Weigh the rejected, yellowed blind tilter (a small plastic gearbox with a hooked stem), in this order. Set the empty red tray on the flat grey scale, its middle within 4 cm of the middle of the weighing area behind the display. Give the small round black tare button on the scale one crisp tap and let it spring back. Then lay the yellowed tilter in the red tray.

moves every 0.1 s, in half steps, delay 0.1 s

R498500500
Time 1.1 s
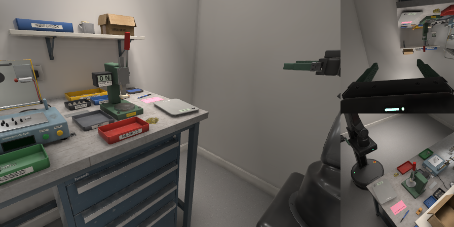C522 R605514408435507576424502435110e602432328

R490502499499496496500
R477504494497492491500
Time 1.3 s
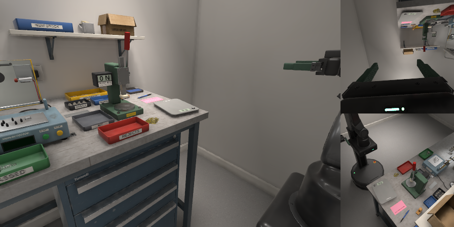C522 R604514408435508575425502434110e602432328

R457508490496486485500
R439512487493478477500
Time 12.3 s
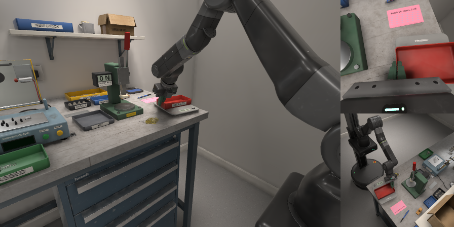C522 R488573468474587541585500553004e535466377

hold
hold
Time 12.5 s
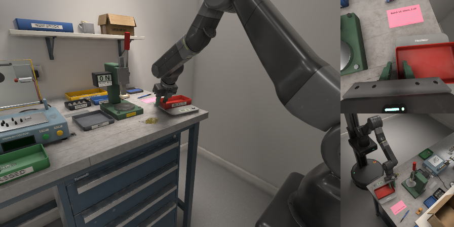C522 R488573468475587541585500553031e535466377

hold
hold
R503484496
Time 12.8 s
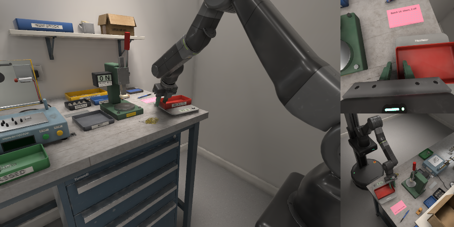C522 R488573468475587541585500553031e535467377

R505468493
R516448488
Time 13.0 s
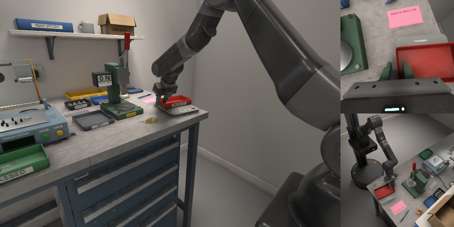C522 R488571468475587541585500553031e536466377

R528436486
R556446490500502500500
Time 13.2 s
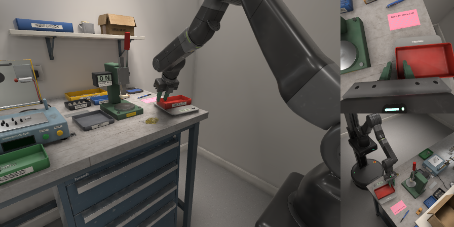C522 R490565467475587541585500553031e538462375

R580466494500504500479
R594486496498506500500
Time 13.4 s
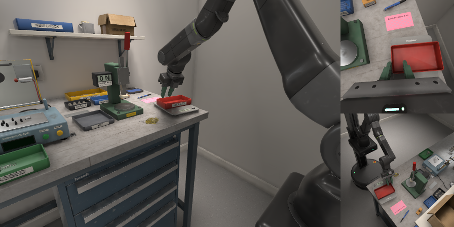C522 R497560466475587542585500552031e542458372

R596500496498506500469
R595510498498508500500
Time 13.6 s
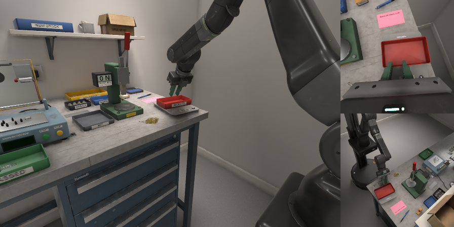C522 R510559465476588542587500550004e550453371

R595518498498508498500
R585526499500508498500
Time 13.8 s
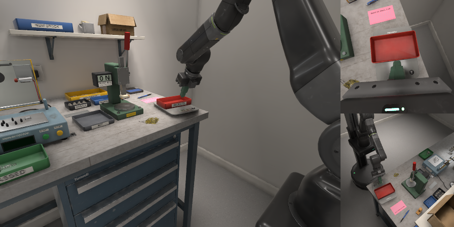C522 R518561465477588542588500548000e552452371

R569534498500506500500
R541534498498504500500
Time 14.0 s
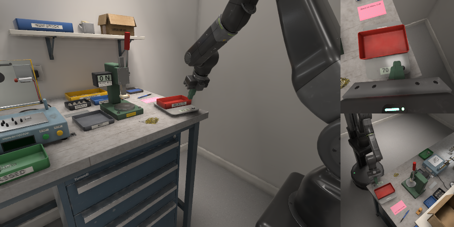C522 R527564465479588542589500545000e556452372

R516530498
R504516499500502498500
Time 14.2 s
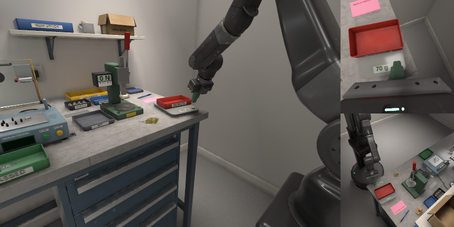C522 R531568465479588542590501544000e557453374

hold
R501498496
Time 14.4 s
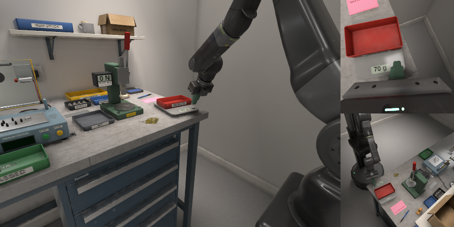C522 R531570466480588542590500544000e557454375

hold
R498500498
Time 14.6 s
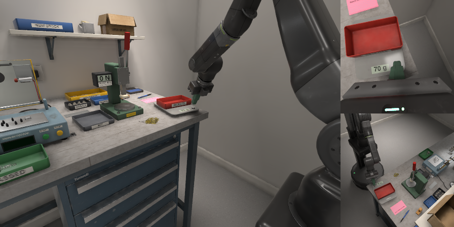C522 R531570465480588542590500543000e557454375

R494508497
R492518499
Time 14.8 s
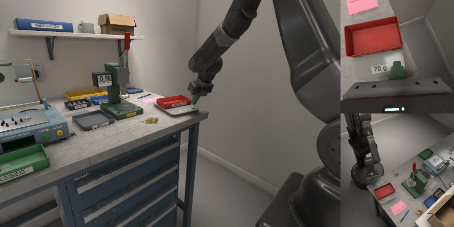C522 R531570465480588542590500543000e557454375

R496522499
R500518498
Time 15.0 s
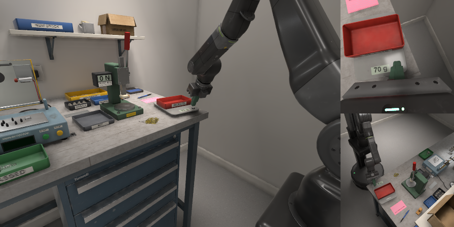C522 R530573466480589542590500544000e556455376

R500514498
R500512498
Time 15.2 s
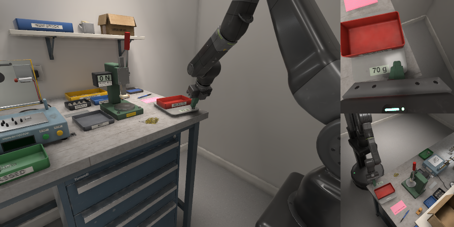C522 R530574466480588542590500544000e555456377

hold
R500504498
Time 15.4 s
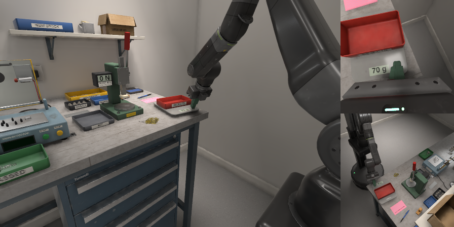C522 R530575466480588542590500544000e555456378

R500494498
R500480498
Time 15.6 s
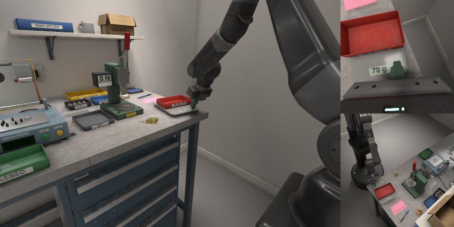C522 R530575466480588542590500544000e555456378

R500470498
R501466496
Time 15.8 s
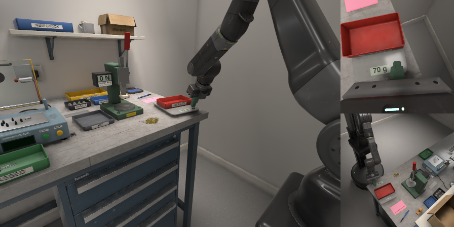C522 R530572466480588542590500544000e556455376

R500478498
hold
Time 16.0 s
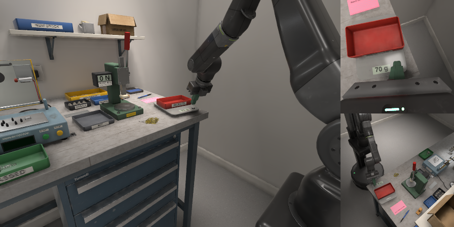C522 R530569465480588542590500544000e556454375

hold
hold
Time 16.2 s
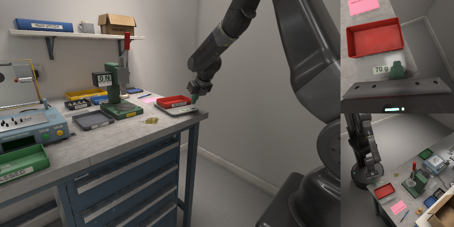C522 R530569466480588542590500544000e556454375

R492492489500494500500
R481486479500488500500
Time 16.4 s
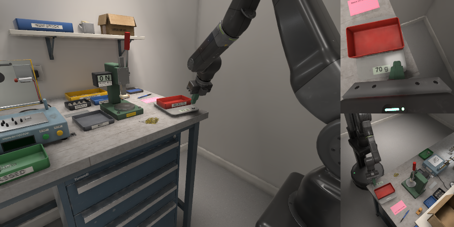C522 R530569465480589542590500544000e556454375

R466484469500480500500
R455486461500472500500
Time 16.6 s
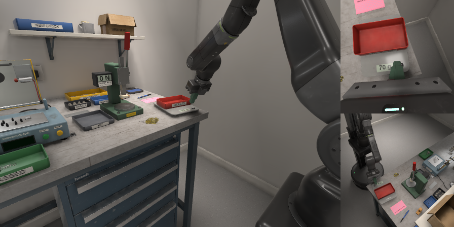C522 R527567463477588541587500549000e556453373

R452488458500466500500
R454488459500466502512
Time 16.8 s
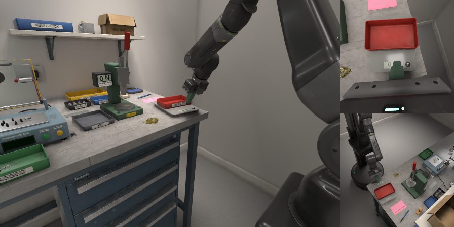C522 R522566458473589538581500559000e555451371

R456490459500464502500
R455492461500464500523
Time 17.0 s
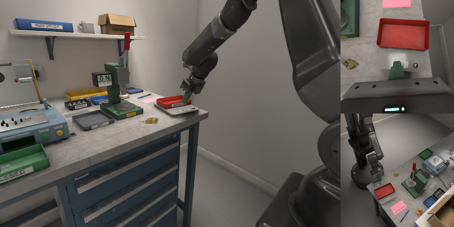C522 R516565454467588534572500569000e555450369

R457492463500464500500
R459492464500464502512
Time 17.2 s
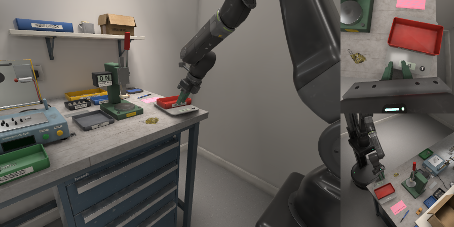C522 R511564450463588529562500579023e554450368

R461494462500464502500
R461494462500464500511
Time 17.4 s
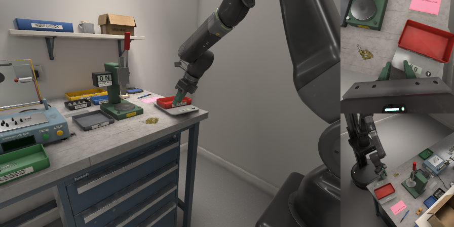C522 R507564446459588524550500587035e554449367

R459496462500466500500
R460496460500466500512
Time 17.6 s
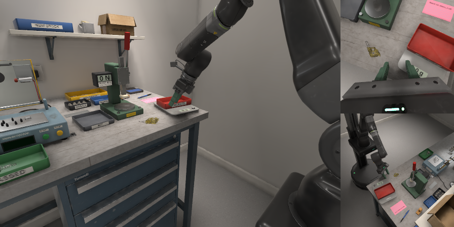C522 R501563441456588517535500594046e552449366

R458498457500464500500
R458500457500464500500
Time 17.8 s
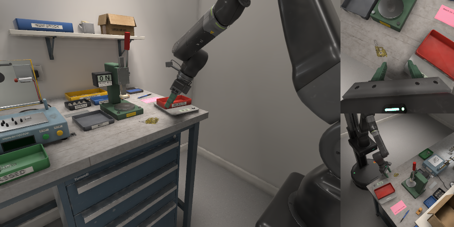C522 R498563438455588512525500597058e552449366

R456502457500466500500
R456506459500470502500
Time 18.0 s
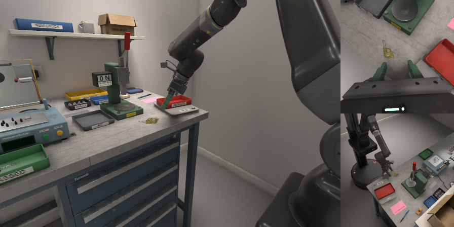C522 R491563432453588504508500600058e549450365

R467512467500478502500
R483514479500486500500
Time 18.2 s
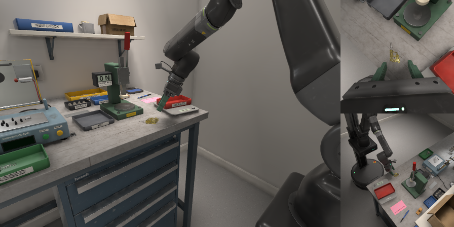C522 R487565428453588500499500600058e546451365

R493508491500492500500
hold
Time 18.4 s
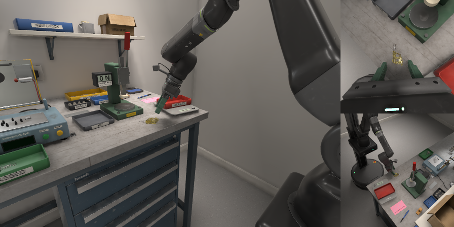C522 R486566427453588498496500600058e546452365

hold
hold
R496512497500502500500
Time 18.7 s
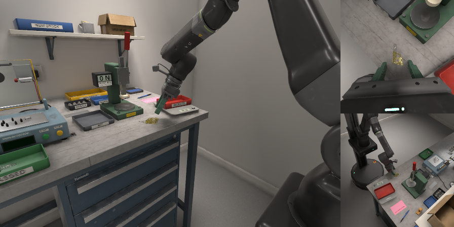C522 R486566427453588498495500600058e546452366

R490530497500504500500
R482542497
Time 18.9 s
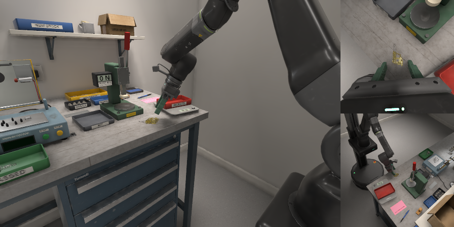C522 R486567427453588498496500600058e545453366

R480546499500502500500
R482540497
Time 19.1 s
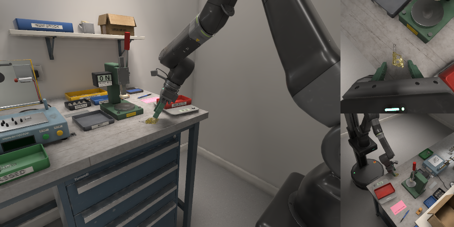C522 R484572427453588499497500600058e542455368

R488526498
R494512497
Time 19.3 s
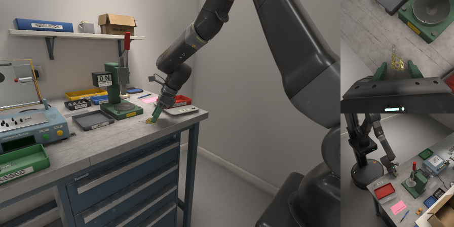C522 R482577427453588499498500600058e540458370

hold
hold
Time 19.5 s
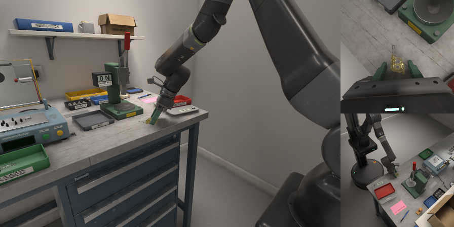C522 R481579427453588499498500600058e539459370

R502498498500500500471
hold
hold
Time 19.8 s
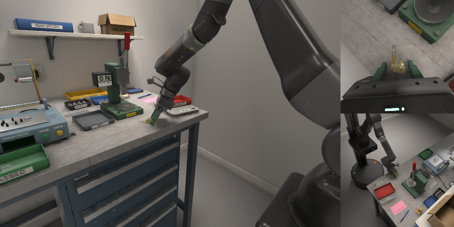C522 R481579427453588499498500600058e539459370

hold
hold
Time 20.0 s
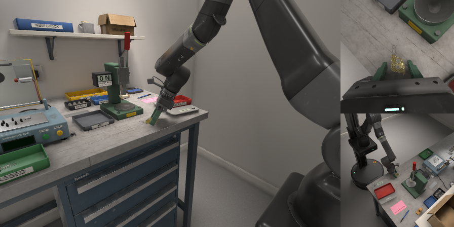C522 R481579427453588499498500600047e539459370

hold
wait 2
R500482500
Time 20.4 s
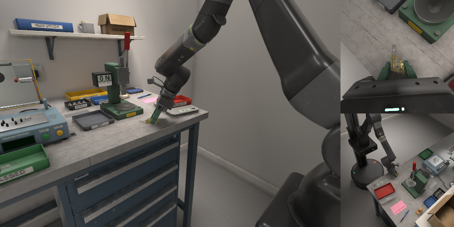C522 R481579427453588499498500600038e539459370

R502462502
R508438511
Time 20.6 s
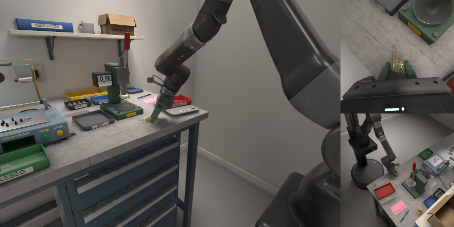C522 R481576427453588499498500600038e539458370

R517424525500504500500
R526434542500514500500
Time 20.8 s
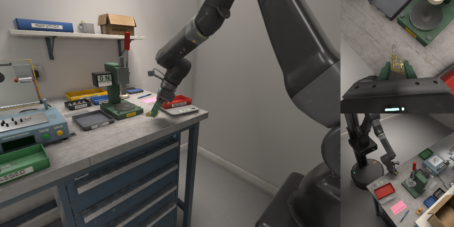C522 R482569429453588499498500600038e542456368

R532456557500526500500
R534476560500534502500
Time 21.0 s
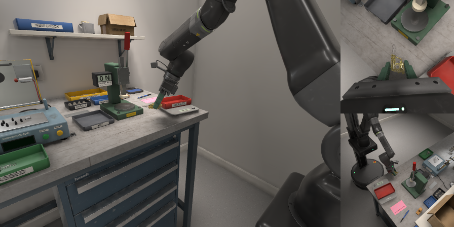C522 R485563434453588502505500600038e545453367

R532486555502536500500
R529492551502536500500
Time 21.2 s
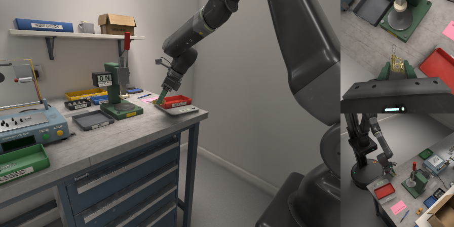C522 R489561441453588509519500598038e547453368

R527494547500538500500
R527496547500538500500
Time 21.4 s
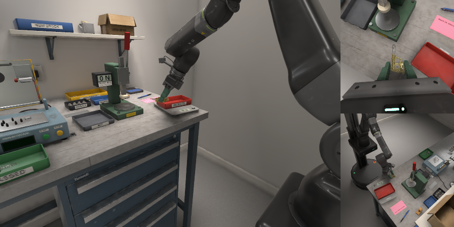C522 R492560447455588515533500595038e548453368

R527494547502536500500
R528496545502536500500
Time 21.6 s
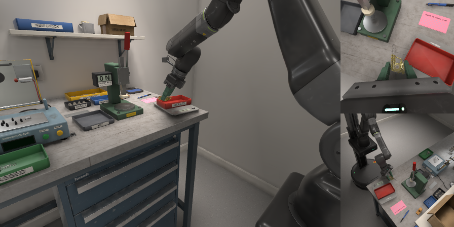C522 R495559454458588523549500587038e549453370

R528496545500538500500
R529498549500538500500
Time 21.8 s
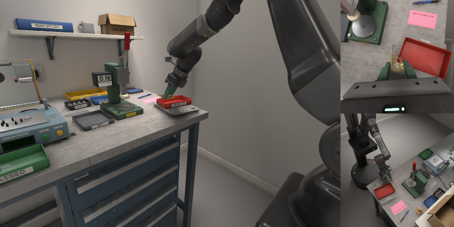C522 R498559459462588529561500579038e549454371

R533498551502536498500
R535502552502534500500
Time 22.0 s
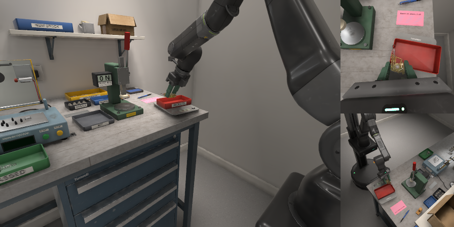C522 R501559463466588533569500572038e549454372

R533504551500532500500
R526510542500520500500
